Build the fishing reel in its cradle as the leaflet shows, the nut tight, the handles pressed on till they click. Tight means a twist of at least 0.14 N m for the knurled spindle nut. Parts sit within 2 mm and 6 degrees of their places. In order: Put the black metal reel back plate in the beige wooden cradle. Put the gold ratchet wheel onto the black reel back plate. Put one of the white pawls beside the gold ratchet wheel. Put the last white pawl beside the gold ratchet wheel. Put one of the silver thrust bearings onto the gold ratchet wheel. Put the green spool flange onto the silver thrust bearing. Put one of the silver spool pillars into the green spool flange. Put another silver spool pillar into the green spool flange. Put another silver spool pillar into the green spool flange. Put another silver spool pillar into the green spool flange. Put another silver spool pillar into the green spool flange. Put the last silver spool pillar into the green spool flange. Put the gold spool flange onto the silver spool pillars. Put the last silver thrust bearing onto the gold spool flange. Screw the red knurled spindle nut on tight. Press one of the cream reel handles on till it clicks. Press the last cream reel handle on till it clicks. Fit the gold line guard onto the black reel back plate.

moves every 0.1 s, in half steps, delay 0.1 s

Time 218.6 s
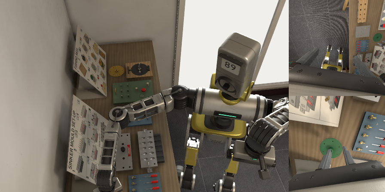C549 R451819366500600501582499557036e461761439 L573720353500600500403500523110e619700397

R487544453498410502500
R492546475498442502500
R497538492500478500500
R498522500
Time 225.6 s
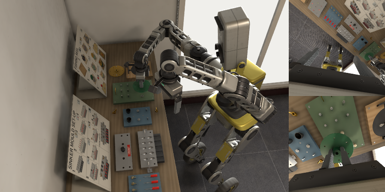C549 R485814540500600500510500600023e525757600 L513720429500600500447500585110e576700426

hold
R499498496 L501500496
hold
hold
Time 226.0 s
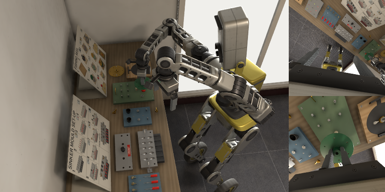C549 R487813543500600500513500599023e528757602 L511720431500600500450500587110e574700427

hold
R499498518500498500500
R495498539500494500500
R493496568500490500500
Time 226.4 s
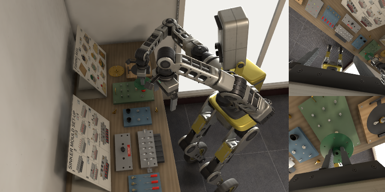C549 R486813544500600500512500599023e529757603 L511720431500600500450500587110e574700426

R491494590500488500500
R488492603500486500500
R487490607502484500500
R489492607502484500500e546500514
